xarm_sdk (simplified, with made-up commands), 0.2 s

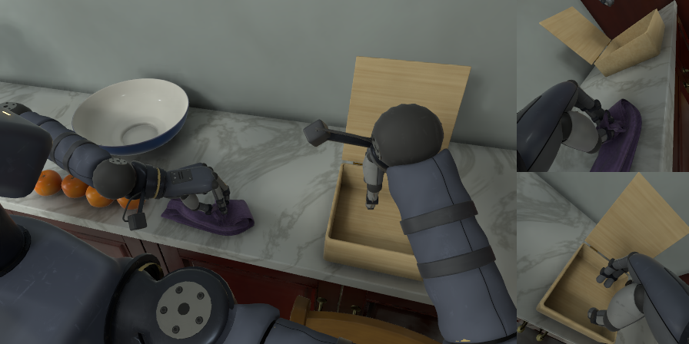R 362 -410 1072, 0 0 -100, 100 1 0, 41, tips 15 19 125, 24 74 125, 6 75 125, -10 40 66, -21 39 60. L 377 -124 928, 23 -35 -91, -50 76 -42, 1, tips 15 -33 124, 23 -48 125, 6 -48 126, -10 -42 56, -22 -41 51. Camera -109 -381 1554, 68 24 -70, 28 -96 -5
right.set_servo_cartesian([361.7, -410.4, 1072.0, -179.7, -0.2, 90.7])
right.set_gripper_position(359)
right.move_thumb(15.1, 19.1, 124.6)
right.move_index(23.9, 74.5, 125.2)
right.move_middle(6.5, 74.8, 125.0)
right.move_ring(-9.8, 40.1, 66.3)
right.move_little(-21.0, 39.2, 59.7)
left.set_servo_cartesian([376.9, -124.4, 928.1, -155.0, 0.1, -146.8])
left.set_gripper_position(5)
left.move_thumb(15.2, -32.7, 123.9)
left.move_index(23.0, -48.5, 125.1)
left.move_middle(6.0, -47.9, 125.5)
left.move_ring(-9.8, -42.5, 56.2)
left.move_little(-21.9, -41.5, 51.1)

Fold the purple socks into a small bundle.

right.set_servo_cartesian([361.7, -410.5, 1072.0, -179.7, -0.2, 90.7])
right.move_thumb(15.0, 19.2, 124.6)
right.move_middle(6.5, 74.7, 125.0)
right.move_ring(-9.8, 40.0, 66.2)
right.move_little(-21.6, 39.3, 59.1)
left.set_servo_cartesian([375.7, -120.3, 928.0, -155.0, 0.0, -146.8])
left.set_gripper_position(202)
left.move_thumb(15.3, -23.4, 124.3)
left.move_index(24.6, -69.3, 126.2)
left.move_middle(6.1, -66.8, 125.9)
left.move_ring(-9.8, -40.4, 64.3)
left.move_little(-21.8, -39.7, 56.2)
